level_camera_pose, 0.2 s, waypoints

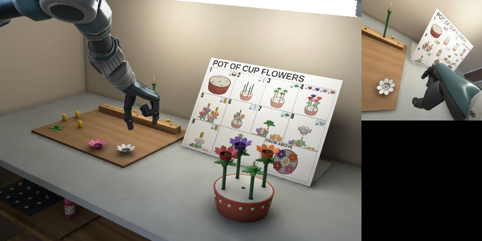R -91 414 1112, 2 100 0, 85 -2 53, 38, tips 15 11 124, 15 83 125, 6 44 74, -10 40 66, -21 39 59. Base. Camera 543, 1 34 94, 100 -3 0
R477603528502600500585498553038t500500500i500500500m500500500r500500500l500500500 B500500500

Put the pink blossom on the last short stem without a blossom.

R471605532502600501575498566038l499500500
